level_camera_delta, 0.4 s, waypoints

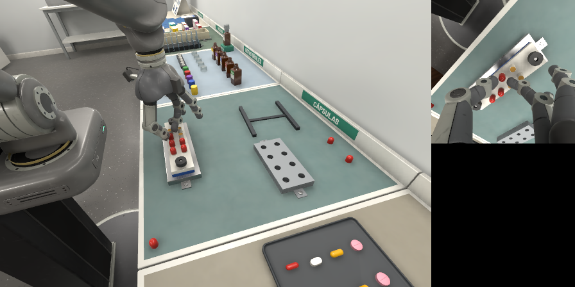R -147 333 459, 0 100 0, 51 0 86, 16, tips 0 -22 176, 30 95 176, 0 17 178, -30 98 175. Base. Camera 407, -4 65 76, 100 6 0

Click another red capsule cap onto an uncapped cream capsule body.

R499496499500500500509t500496500i500526484m500505500r500521486 B500500500
